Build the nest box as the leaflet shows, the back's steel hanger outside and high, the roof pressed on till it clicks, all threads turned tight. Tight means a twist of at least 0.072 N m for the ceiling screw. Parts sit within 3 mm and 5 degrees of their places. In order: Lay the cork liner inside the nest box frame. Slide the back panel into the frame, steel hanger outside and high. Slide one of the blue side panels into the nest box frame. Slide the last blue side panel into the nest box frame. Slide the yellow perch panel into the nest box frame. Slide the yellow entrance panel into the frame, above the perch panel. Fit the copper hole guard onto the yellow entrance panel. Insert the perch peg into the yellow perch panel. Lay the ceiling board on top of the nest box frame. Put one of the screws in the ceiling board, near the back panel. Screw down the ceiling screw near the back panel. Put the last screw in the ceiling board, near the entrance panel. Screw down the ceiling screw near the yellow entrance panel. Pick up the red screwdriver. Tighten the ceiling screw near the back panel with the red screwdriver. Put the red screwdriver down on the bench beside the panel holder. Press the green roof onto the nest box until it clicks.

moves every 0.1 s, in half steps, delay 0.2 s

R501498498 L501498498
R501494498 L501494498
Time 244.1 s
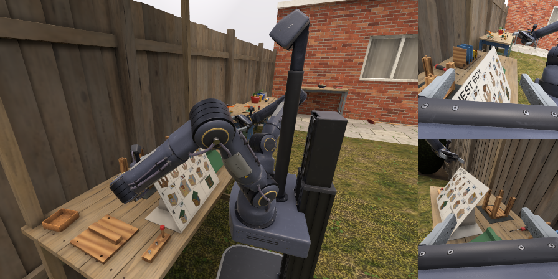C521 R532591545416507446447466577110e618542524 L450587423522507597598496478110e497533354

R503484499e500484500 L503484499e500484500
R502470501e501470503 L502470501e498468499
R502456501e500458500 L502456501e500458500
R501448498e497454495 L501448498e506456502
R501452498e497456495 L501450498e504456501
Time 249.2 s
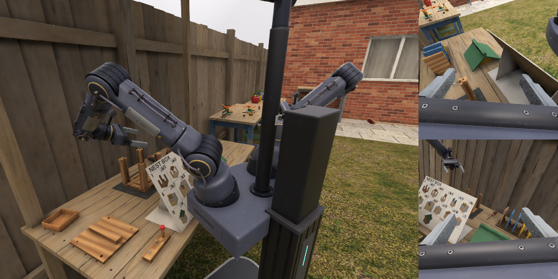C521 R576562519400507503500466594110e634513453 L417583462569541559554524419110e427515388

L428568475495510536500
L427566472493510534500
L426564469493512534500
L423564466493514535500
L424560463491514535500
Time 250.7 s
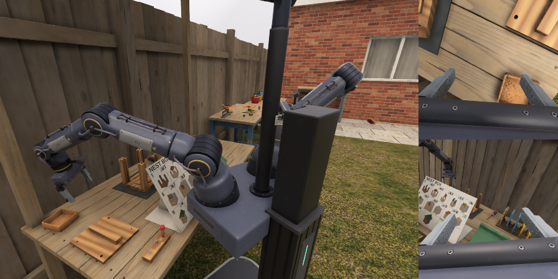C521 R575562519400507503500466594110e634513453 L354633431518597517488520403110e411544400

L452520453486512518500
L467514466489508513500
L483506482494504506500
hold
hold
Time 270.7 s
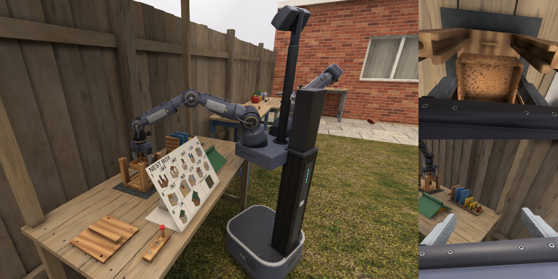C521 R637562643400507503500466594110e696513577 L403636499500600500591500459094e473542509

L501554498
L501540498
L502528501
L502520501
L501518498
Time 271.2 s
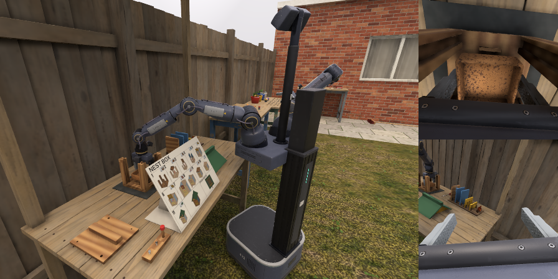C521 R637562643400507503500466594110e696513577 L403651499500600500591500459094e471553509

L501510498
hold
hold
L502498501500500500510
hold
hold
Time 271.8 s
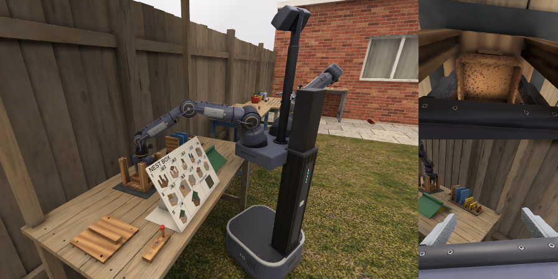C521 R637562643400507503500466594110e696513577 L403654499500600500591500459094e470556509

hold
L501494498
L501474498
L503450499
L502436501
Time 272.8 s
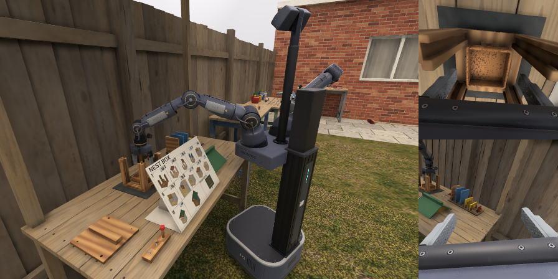C521 R637562643400507503500466594110e696513577 L403635498500600500591500459104e473544509

L497404516504494501500
L493420535510486503500
L490450558515478505500
L484472575519472506484
L485486584521470507500
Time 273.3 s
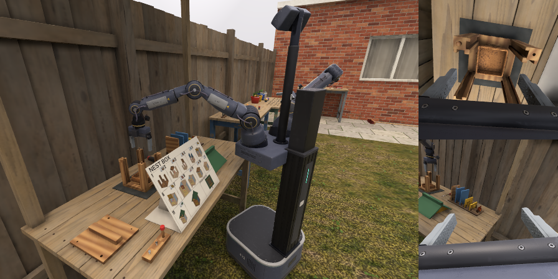C521 R637562643400507503500466594110e696513577 L402611504498600505594504466104e478532510

L485486584521470507460
L491484585521470507460
L494486584521470507460
L498486583521468507460
L501486582521468507463
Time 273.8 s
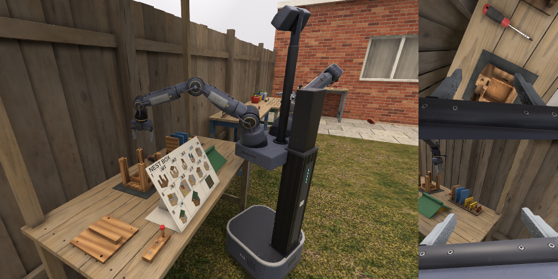C521 R637562643400507503500466594110e696513577 L398607527488597522599513496080e480528515

L506488580521470507500
L511490582521470507500
L516492579520470509500
L521492576520470509500
L527496572521470507500
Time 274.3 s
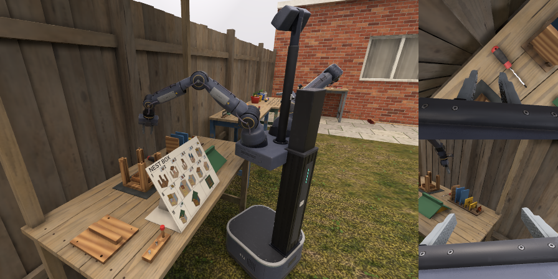C521 R637562643400507503500466594110e696513577 L399604550473590534594517528035e485520520

L532498569521470507500
L540502566521470507500
L550502560521470507500
L558508548521470507500
L560512536521470507500
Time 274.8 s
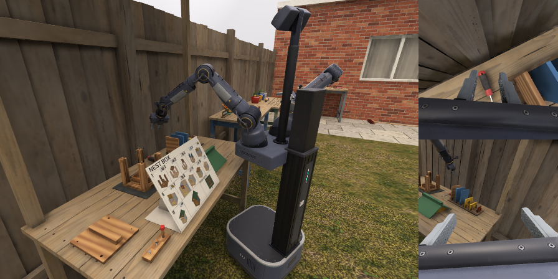C521 R637562643400507503500466594110e696513577 L408604570456580541580515558035e493512525

L566516524519470506500
L568518512519470506500
L565518500519470506500e484512446
L560516490519472506500e485514463
L547512492515480507500e486512479
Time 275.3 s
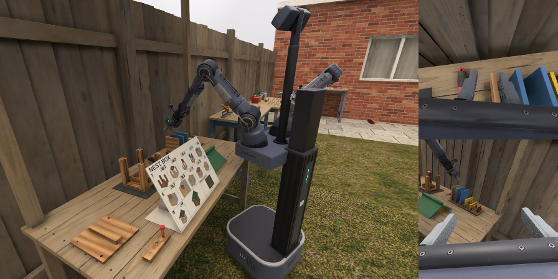C521 R637562643400507503500466594110e696513577 L425608578440569539559506580035e495508518

L532508492509486505500
L516504495506494502500
hold
L501502498
hold
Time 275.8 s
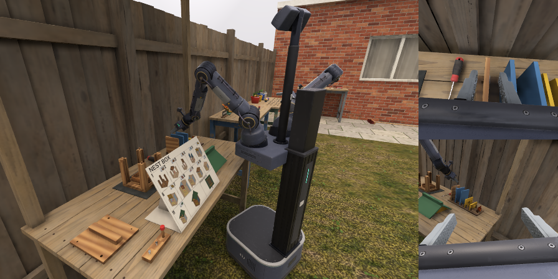C521 R637562643400507503500466594110e696513577 L435611576431563537547500588035e493511512

L499502497
L493514502
L488530505498498499500
L483538507
L482538509
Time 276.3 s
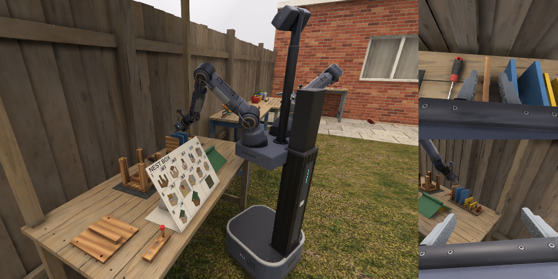C521 R637562643400507503500466594110e696513577 L434614577432563537547500588035e491512512

L485540506
L488534505
L493528502
L498520499
L501510498
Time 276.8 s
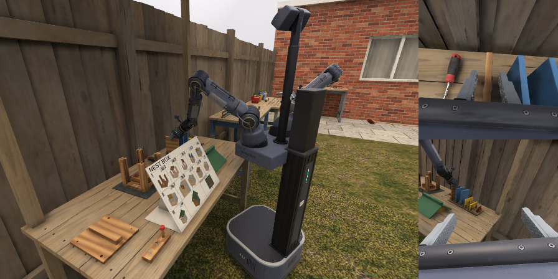C521 R637562643400507503500466594110e696513577 L430624579431563536547500588035e484521516

hold
hold
L501498498500500500465
hold
hold
hold
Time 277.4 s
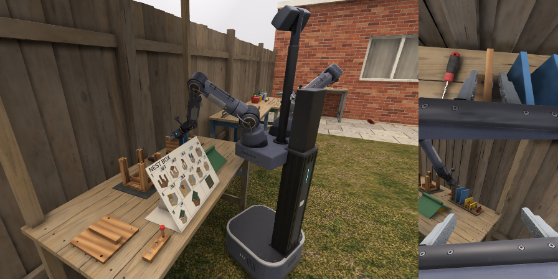C521 R637562643400507503500466594110e696513577 L430626579431563536547501588035e482524516

hold
hold
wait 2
L500478500
L500456500
L501442498
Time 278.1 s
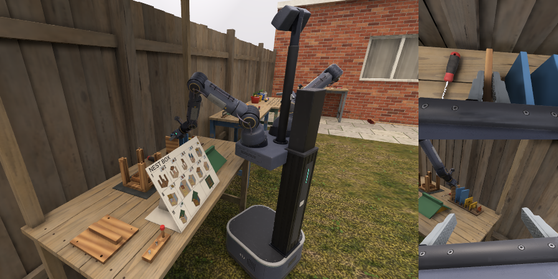C521 R637562643400507503500466594110e696513577 L430626579431563536547500588013e482524516

L501436496
L499420496500496500500
L496408492500492500500
L488424479500480500500
L478442465502468501500
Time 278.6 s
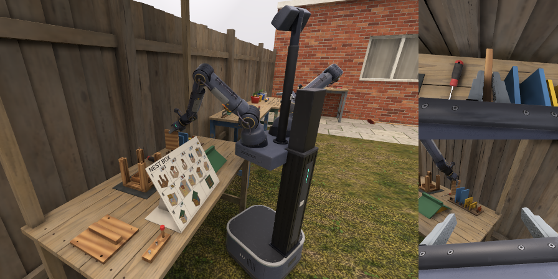C521 R637562643400507503500466594110e696513577 L429610579431564535546500589013e492512515

L473456460502464501500
L472460457499464502500
L473462455499462502500
L473464453500462500500
L471466453500462500500
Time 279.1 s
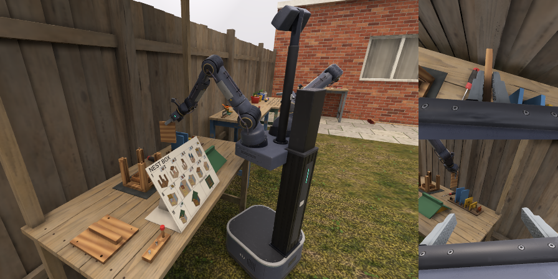C521 R637562643400507503500466594110e696513577 L424595570424563515520500598013e502503517

L471468453500462500500
L472472451500464500500
L471474448500464500500
L469478448500462500500
L471480448499464502500
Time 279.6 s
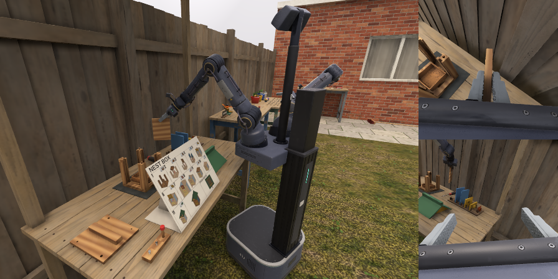C521 R637562643400507503500466594110e696513577 L416586557424563488484500599013e503502518

L471482448499464502500
L471484446500464500500
L471488446500462500500
L471488446499462502500
L471492448499464502500
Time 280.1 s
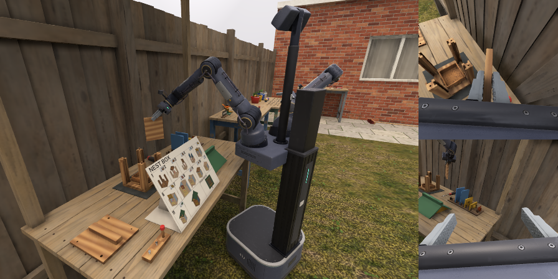C521 R637562643400507503500466594110e696513577 L408581543433563462451501587013e499505521

L471494446500464500500
L472494445500464500500
L473494447499464502500
L474496451499466502500
L477498455500468500500
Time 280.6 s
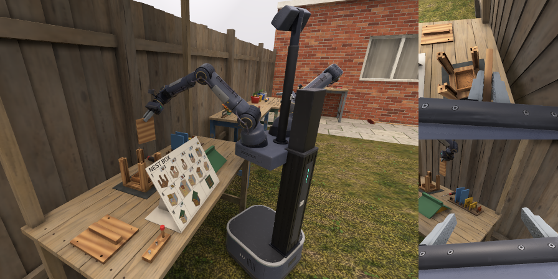C521 R637562643400507503500466594110e696513577 L399579529450563441424501565013e491514525

L482498465500474500500
L487496475499482502500
hold
L500498494
L503498499
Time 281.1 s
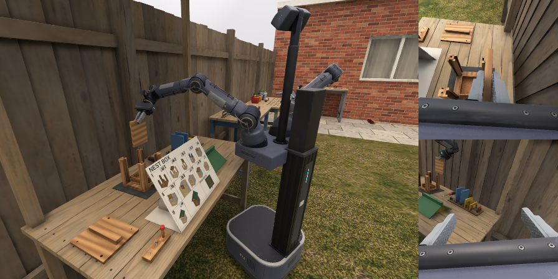C521 R637562643400507503500466594110e696513577 L394579518468563429409500542013e483526529

hold
L499498496
L492502479
L484506459
L478508446
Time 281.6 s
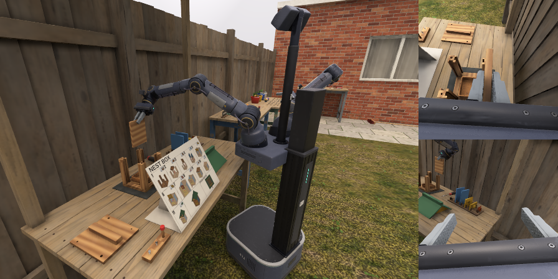C521 R637562643400507503500466594110e696513577 L393579518468563429409500541013e482526529

L476508444
L478508446
L479508453
L487510468
L496516486
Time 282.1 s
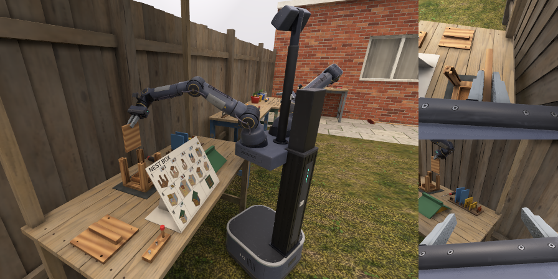C521 R637562643400507503500466594110e696513577 L387581505468563429409500541013e480529523

L501518496
L503516499
L503514499
L503512499
L503508499
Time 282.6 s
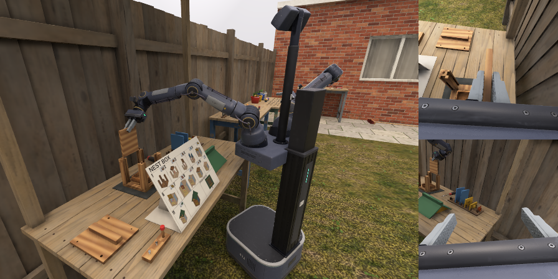C521 R637562643400507503500466594110e696513577 L385586501468563429409500541013e478532522

hold
hold
hold
hold
L501522498
L501548498
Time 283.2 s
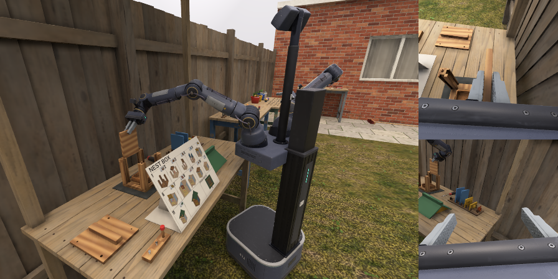C521 R637562643400507503500466594110e696513577 L386588501468563429409500541013e478533522

L501566498
L501570498
L503574499
L503572499
L501568498
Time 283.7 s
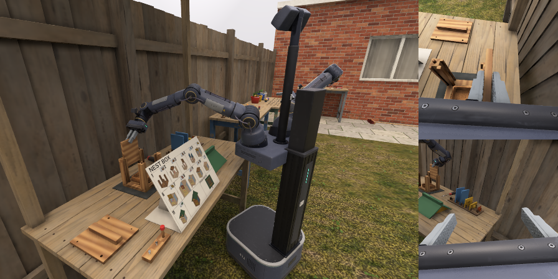C521 R637562643400507503500466594110e696513577 L385603501468563429409500541013e475538522

L501562498
L503550499
L503534499
L503524499
L501518498500500500522
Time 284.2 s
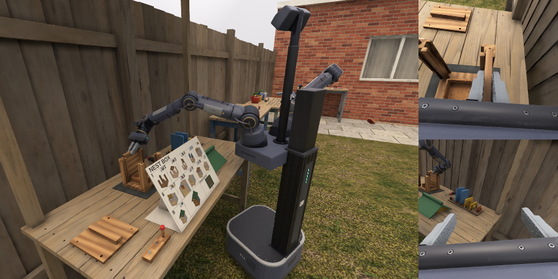C521 R637562643400507503500466594110e696513577 L385620501468563429409500541013e472548524

L501510498
hold
hold
hold
hold
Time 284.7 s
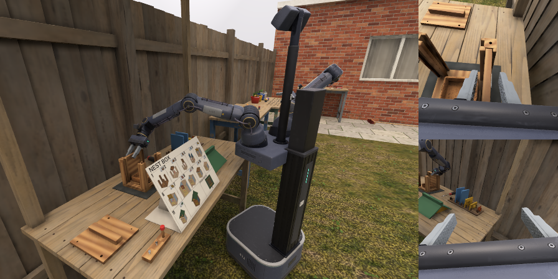C521 R637562643400507503500466594110e696513577 L385624500468563429409500541035e471551524

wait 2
L503474499
L504446501
L507424511502508501500e519434500
L514420521503516499500
L524424537503524499500
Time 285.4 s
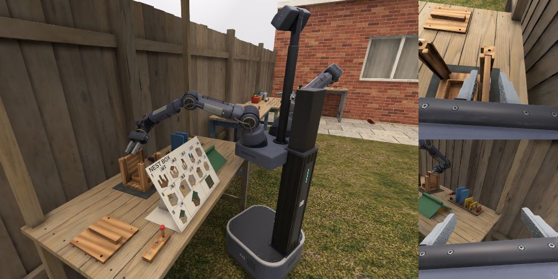C521 R637562643400507503500466594110e696513577 L386616501467563429409500542035e472547524

L533434548501532498500
L536446556501536498500
L537452560503536499500
L542456566503536499500
L543464567501534498500
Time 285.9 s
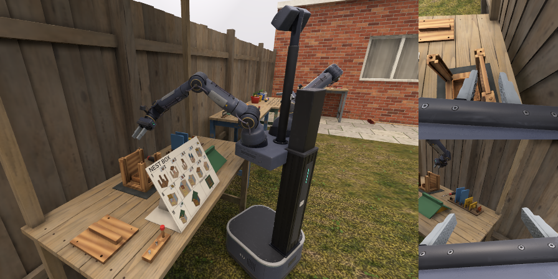C521 R637562643400507503500466594110e696513577 L393598514450564442425500566035e483523522

L545470569501536498500
L545474569503536499500
L546480572503536499500
L547488574501536498500
L548494572501534498500
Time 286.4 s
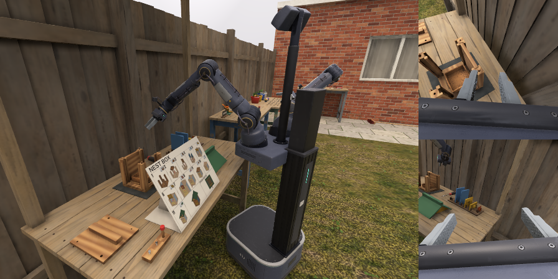C521 R637562643400507503500466594110e696513577 L405590534434565464452500588035e496508519

L551500576501536496500
L550506573501536496500
L549512575501536498500
L549516575501536498500
L550522573501536498500
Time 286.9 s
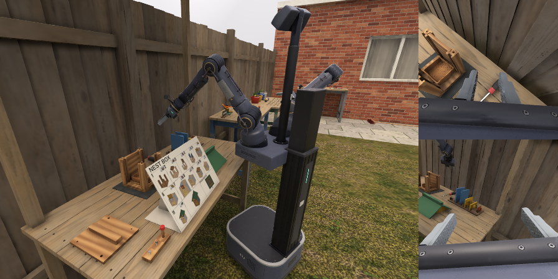C521 R637562643400507503500466594110e696513577 L418590554427567488484500599035e503502517

L549530571501536498500
L549536569501536498500
L546540565501536498500
L543546560501536498500
L541550555501534498500
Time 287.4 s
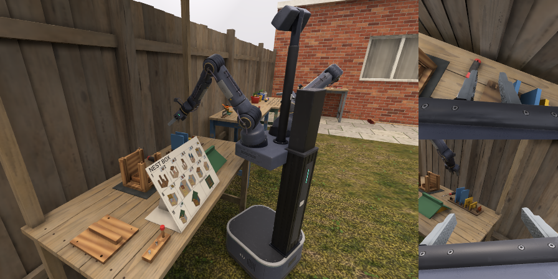C521 R637562643400507503500466594110e696513577 L432597575428568513519500598035e503502520

L536548550499530497500
L526538536501524498500
L520528523501518498500
L511514510500510500500
hold
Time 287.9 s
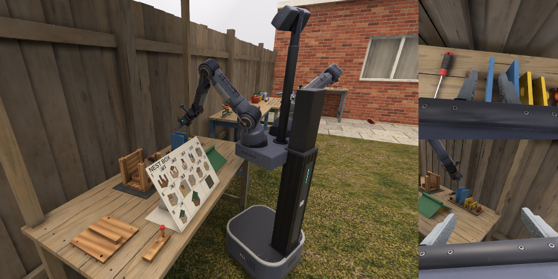C521 R637562643400507503500466594110e696513577 L441610589436569532545500589035e497507524

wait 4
L499500497
hold
L499500497
hold
hold
L496514501
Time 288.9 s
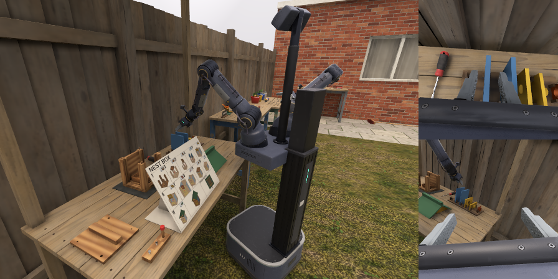C521 R637562643400507503500466594110e696513577 L441611589436569534547500588035e496509524

L488530505
L483538507
L485540508501500498500
L487538506
L490534505
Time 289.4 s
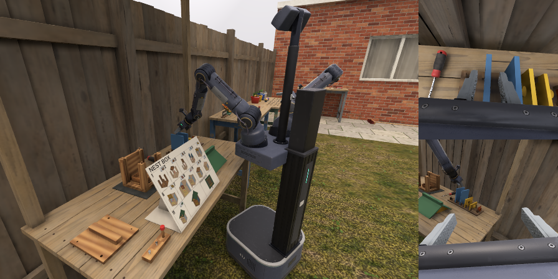C521 R637562643400507503500466594110e696513577 L439618591437570534547500588035e492513526

L493528502
L498522499
L501510498
hold
hold
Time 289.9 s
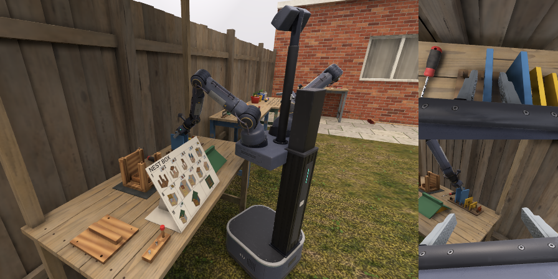C521 R637562643400507503500466594110e696513577 L437626592437570534547500588035e486521529

L501500498500500500465
hold
hold
hold
hold
hold
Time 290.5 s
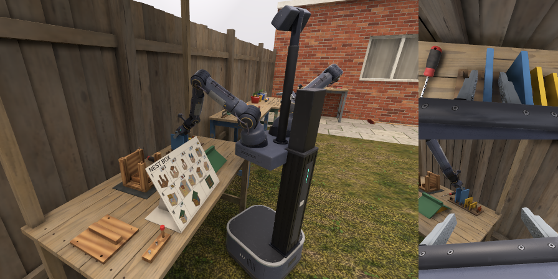C521 R637562643400507503500466594110e696513577 L437626592437570534547500588033e486521529

hold
hold
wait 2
L501478498
L501456498
L503444499
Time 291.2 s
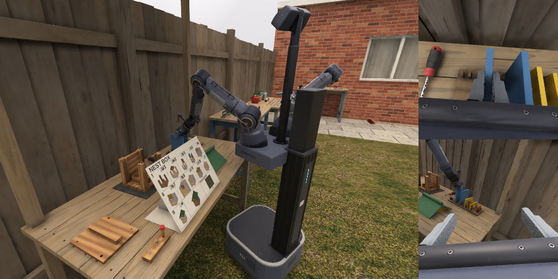C521 R637562643400507503500466594110e696513577 L437626592437570534547500588011e486521529

L503440499
L499426497
L492414491504500501500
L468428470513500500500
L443456448520500498500
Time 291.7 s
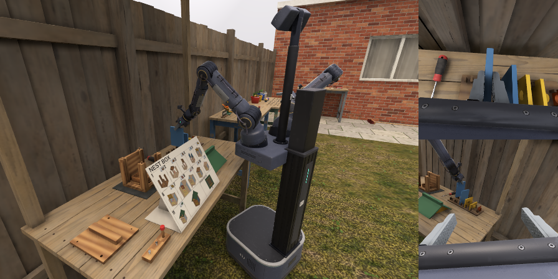C521 R637562643400507503500466594110e696513577 L436609592437570534547500588011e495510527

L434464432521500499500
L437464423519500500500
L446464419514500502500
L454464416511500504500
L460462409
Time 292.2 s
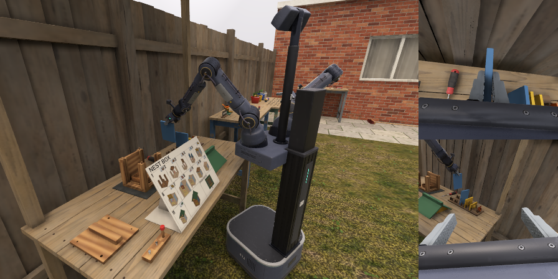C521 R637562643400507503500466594110e696513577 L422597576438564545547485587011e498506509

L467464407503498503500
L473468407499498504500
L478470400497498503500
L486472401493498502500
L491474398491496501500
